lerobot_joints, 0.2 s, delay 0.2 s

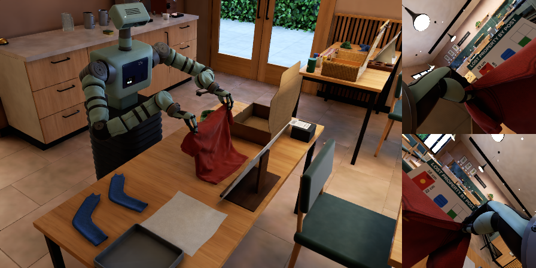R joints 48 40 -35 114 33 -91 84, 590 -149 266, 49 0 -87, 87 1 49, 0, tips 11 35 105, 18 43 106, 2 44 105. L joints 53 47 -43 114 36 -91 92, 589 154 265, 48 0 -88, -88 -1 -48, 0, tips 10 -36 104, 18 -40 105, 3 -41 107. Torso joints 252. Base. Camera 1300 -1157 968, -48 72 -50, 82 57 2
{"right_j1.pos": 48.1, "right_j2.pos": 40.4, "right_j3.pos": -35.4, "right_j4.pos": 113.8, "right_j5.pos": 33.4, "right_j6.pos": -91.0, "right_j7.pos": 83.6, "right_grip.pos": 0, "right_thumb_x.pos": 11.0, "right_thumb_y.pos": 35.1, "right_thumb_z.pos": 105.2, "right_index_x.pos": 18.1, "right_index_y.pos": 43.3, "right_index_z.pos": 105.8, "right_middle_x.pos": 2.2, "right_middle_y.pos": 44.1, "right_middle_z.pos": 105.3, "left_j1.pos": 52.9, "left_j2.pos": 46.8, "left_j3.pos": -42.9, "left_j4.pos": 114.3, "left_j5.pos": 36.1, "left_j6.pos": -90.5, "left_j7.pos": 91.9, "left_grip.pos": 0, "left_thumb_x.pos": 10.4, "left_thumb_y.pos": -35.7, "left_thumb_z.pos": 104.2, "left_index_x.pos": 18.4, "left_index_y.pos": -40.0, "left_index_z.pos": 104.8, "left_middle_x.pos": 3.3, "left_middle_y.pos": -41.1, "left_middle_z.pos": 106.9, "t1.pos": 252.4, "forward.pos": 0.0, "left.pos": 0.0, "turn_left.pos": 0.0}

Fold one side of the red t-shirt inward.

{"right_j1.pos": 42.0, "right_j2.pos": 41.0, "right_j3.pos": -36.5, "right_j4.pos": 120.7, "right_j5.pos": 33.7, "right_j6.pos": -95.8, "right_j7.pos": 87.1, "right_grip.pos": 0, "right_thumb_x.pos": 17.8, "right_thumb_y.pos": 72.7, "right_thumb_z.pos": 82.8, "right_index_x.pos": 15.0, "right_index_y.pos": 18.9, "right_index_z.pos": 92.2, "right_middle_x.pos": 4.2, "right_middle_y.pos": 32.0, "right_middle_z.pos": 98.8, "left_j1.pos": 46.7, "left_j2.pos": 47.0, "left_j3.pos": -43.2, "left_j4.pos": 121.3, "left_j5.pos": 36.2, "left_j6.pos": -95.8, "left_j7.pos": 95.2, "left_grip.pos": 0, "left_thumb_x.pos": 17.8, "left_thumb_y.pos": -70.3, "left_thumb_z.pos": 83.1, "left_index_x.pos": 13.8, "left_index_y.pos": -15.9, "left_index_z.pos": 90.4, "left_middle_x.pos": 5.4, "left_middle_y.pos": -25.9, "left_middle_z.pos": 96.7, "t1.pos": 252.7, "forward.pos": 0.0, "left.pos": -0.1, "turn_left.pos": 0.0}
